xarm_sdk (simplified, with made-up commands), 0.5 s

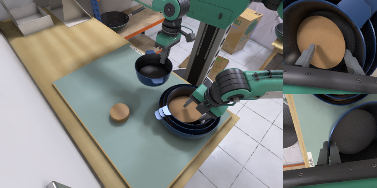R 513 9 156, 13 0 -99, 99 -2 13, 4. L 596 224 71, -1 -27 -96, 4 96 -27, 68. Camera 974 273 601, -47 -39 -79, -64 77 0
right.set_servo_cartesian([512.6, 8.7, 156.4, 172.3, 0.1, 89.0])
right.set_gripper_position(29)
left.set_servo_cartesian([596.4, 223.6, 71.4, -164.5, 0.2, 177.6])
left.set_gripper_position(523)

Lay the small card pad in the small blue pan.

right.set_servo_cartesian([530.7, 33.8, 156.9, 172.0, 0.2, 109.9])
right.set_gripper_position(0)
left.set_servo_cartesian([597.6, 260.4, 149.4, -166.0, 0.2, 177.5])
